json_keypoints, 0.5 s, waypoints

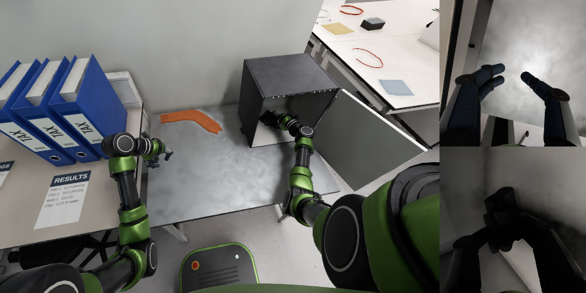R 730 -429 852, 70 13 -71, -65 -30 -70, 6, tips 0 -23 143, 12 0 145, -12 0 146. L 523 167 942, 18 0 -98, 30 -95 6, 27, tips 0 22 145, 12 -21 147, -12 -21 146. Base. Head -10 55. Camera 105 -13 1595, 56 -10 -82, -17 -98 0
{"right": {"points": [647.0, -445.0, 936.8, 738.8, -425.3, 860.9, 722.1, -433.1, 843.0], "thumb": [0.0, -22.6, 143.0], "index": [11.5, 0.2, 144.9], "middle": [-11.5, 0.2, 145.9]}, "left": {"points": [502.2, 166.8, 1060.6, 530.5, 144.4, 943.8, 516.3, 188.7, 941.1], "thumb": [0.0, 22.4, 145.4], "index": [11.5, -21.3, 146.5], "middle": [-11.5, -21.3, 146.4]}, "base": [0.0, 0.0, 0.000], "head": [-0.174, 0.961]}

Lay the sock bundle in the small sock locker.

{"right": {"points": [651.1, -443.4, 940.9, 760.2, -415.8, 883.5, 709.1, -439.4, 828.7], "thumb": [0.0, -39.7, 145.1], "index": [11.5, 41.0, 145.4], "middle": [-11.5, 40.3, 145.6]}, "left": {"points": [502.0, 166.8, 1060.7, 530.3, 144.5, 943.9, 516.2, 188.6, 941.3], "thumb": [0.0, 22.2, 145.3], "index": [11.5, -21.1, 146.6], "middle": [-11.5, -21.7, 146.9]}}
